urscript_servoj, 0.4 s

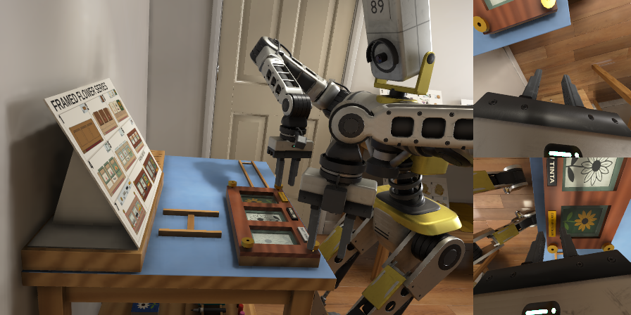R joints 122 20 -117 122 -71 64 2, 317 -48 82, 0 0 -100, 100 -3 0, 29. L joints 122 60 -122 101 -75 84 -97, 437 319 114, 0 0 -100, -73 68 0, 39. Torso joints 286. Base. Camera 783 739 403, -36 -89 -28, -93 34 10
servoj([2.1245, 0.3556, -2.0340, 2.1313, -1.2311, 1.1084, 0.0311]) # right
rq_move(188) # right
servoj([2.1373, 1.0441, -2.1343, 1.7677, -1.3164, 1.4647, -1.6869]) # left
rq_move(165) # left
set_torso([0.286])
set_base([0.000, 0.000, 0.0000])

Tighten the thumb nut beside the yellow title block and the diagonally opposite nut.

servoj([2.0947, 0.4099, -2.0004, 2.1576, -1.2584, 1.1552, -0.4215]) # right
rq_move(175) # right
servoj([2.1149, 0.9495, -2.1423, 1.7297, -1.2830, 1.4135, -0.8930]) # left
set_base([0.000, 0.000, -0.0001])
